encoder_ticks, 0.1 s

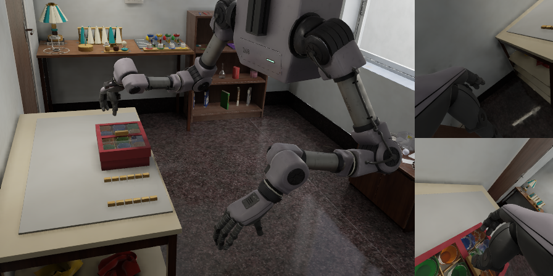R joints -4 33 107 -4 -95 81, 396 -526 223, 0 0 -100, 24 -97 0, 50, tips 15 14 124, 23 79 125, 5 79 125, -11 40 66, -27 37 59. L joints -26 28 130 24 -63 2, 349 320 193, 0 0 -100, -96 28 0, 96, tips 15 12 123, 26 -105 124, 5 -106 125, -16 -106 122, -40 -102 103. Torso joints 603. Base. Camera 865 920 862, -49 -74 -45, -85 53 6
1997,2422,3261,2005,968,2965,50,15,14,124,23,79,125,5,79,125,-11,40,66,-27,37,59,1754,2372,3525,2327,1334,2073,96,15,12,123,26,-105,124,5,-106,125,-16,-106,122,-40,-102,103,603,0,0,2048

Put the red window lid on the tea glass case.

done
